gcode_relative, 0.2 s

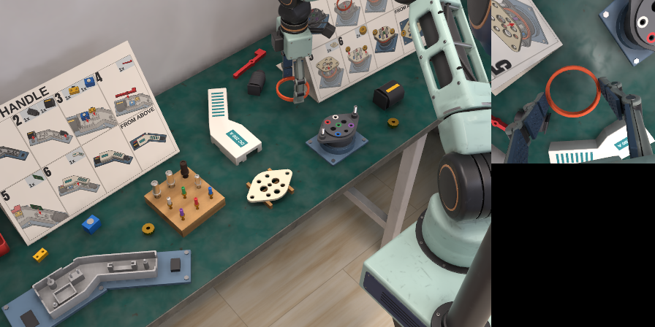R 631 -146 90, 0 0 -100, -92 40 -1, 83. Base. Camera -213 609 1116, 53 -37 -76, -62 -79 -4

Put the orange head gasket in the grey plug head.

G91 G1 X-17.7 Y-1.0 Z34.8 A0.0 B0.0 C0.0 S78.9
